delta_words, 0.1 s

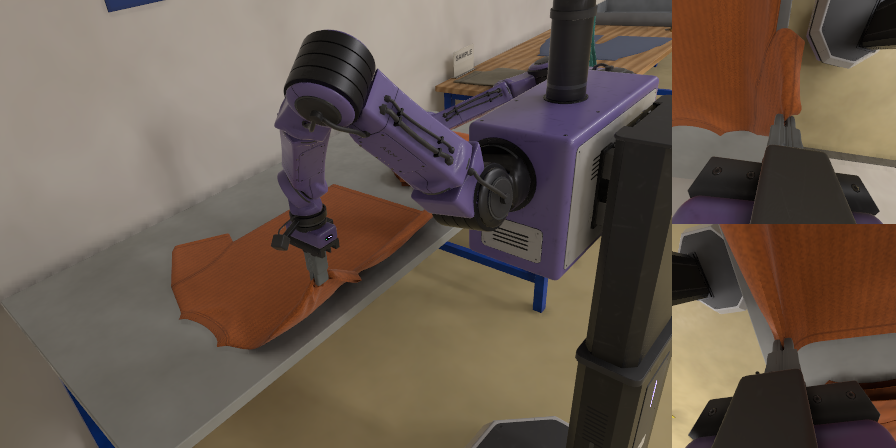R 181 698 1257, 6 100 -7, -71 9 69, 3. L -113 604 845, -1 100 0, 72 0 -70, 3. Base. Camera 1557, -6 50 86, 99 13 0

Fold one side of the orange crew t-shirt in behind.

R left 6 up 4 away 6 tipnear 1 tipright 1 close 2 L left 23 up 18 away 21 tipaway 0 close 3
